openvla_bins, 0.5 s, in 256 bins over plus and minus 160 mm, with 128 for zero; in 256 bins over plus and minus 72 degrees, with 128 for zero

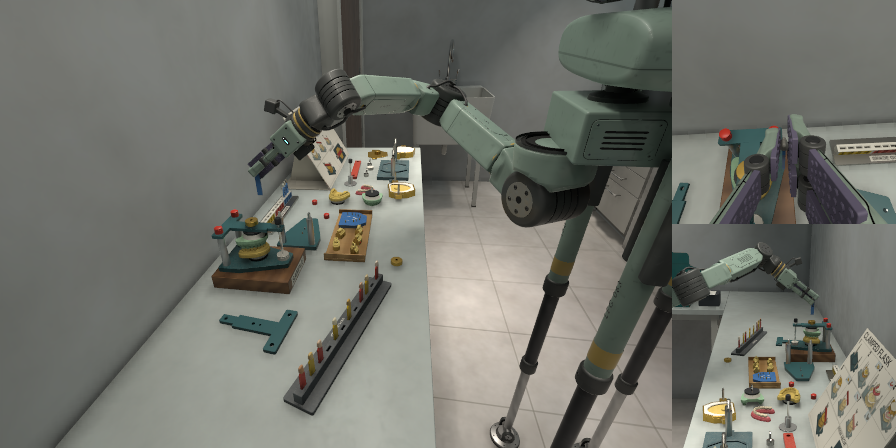R -175 -124 774, -73 48 49, 26 -47 84, 6. Base. Camera 503, -5 -88 -48

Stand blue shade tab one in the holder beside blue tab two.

108 80 218 131 181 157 0 128 128 128
